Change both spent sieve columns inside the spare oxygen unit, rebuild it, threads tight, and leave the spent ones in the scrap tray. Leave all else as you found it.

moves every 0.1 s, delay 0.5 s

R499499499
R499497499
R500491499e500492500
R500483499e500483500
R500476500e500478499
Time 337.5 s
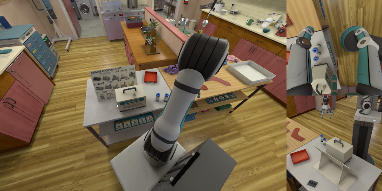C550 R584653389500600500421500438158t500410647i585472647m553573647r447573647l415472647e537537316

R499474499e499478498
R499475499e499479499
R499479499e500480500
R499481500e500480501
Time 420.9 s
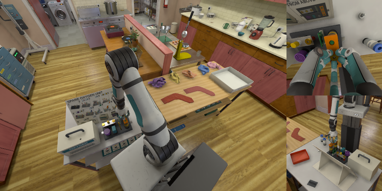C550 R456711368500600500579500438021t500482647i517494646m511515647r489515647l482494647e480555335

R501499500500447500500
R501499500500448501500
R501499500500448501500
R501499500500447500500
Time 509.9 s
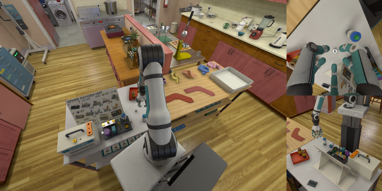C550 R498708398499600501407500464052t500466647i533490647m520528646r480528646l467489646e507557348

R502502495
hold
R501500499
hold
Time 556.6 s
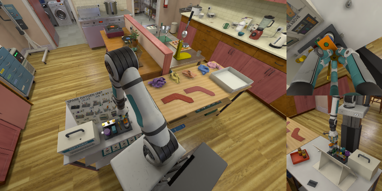C550 R456711368500600501541500409023t500481647i518494648m511516647r489516647l482494648e480555335

R502498500500552500500
R501499500500552500500
R501499500500553500500
R501498500500553500500
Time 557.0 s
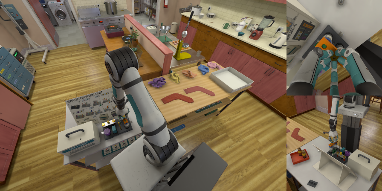C550 R456711368501600500513500401019t500483646i516494646m510515646r490515646l483495646e480555335

R501499500500552500500
R501499500500552500500
R501499500500553500500m489482488l522504487
R501499500500553500500
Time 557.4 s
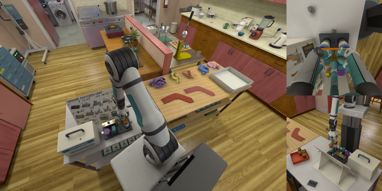C550 R456711368500600500439500421019t500483646i516494646m510515646r490514646l483495646e481555335

R502499500501552500500
R502499500501552500500
R501499500500553501500
R501499500500553501500i479509487
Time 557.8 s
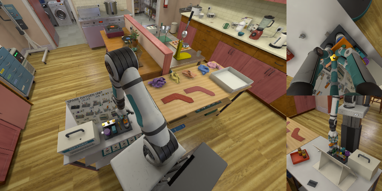C550 R456711368500600500401500489019t500483646i516494646m510515646r490514646l483495646e480555335

R502499500500552500500
R501499500500552500500
R501499500500553500500
R502499500500553500500
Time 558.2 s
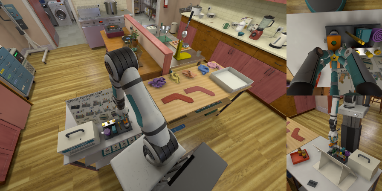C550 R456711368501600500422500563019t500483646i516494646m510515646r490515646l483494646e480555335

R502499500501552500500
R501499500501552500500t500515491i479510486r511482487
R501499500500553500500
R502499500500553501500
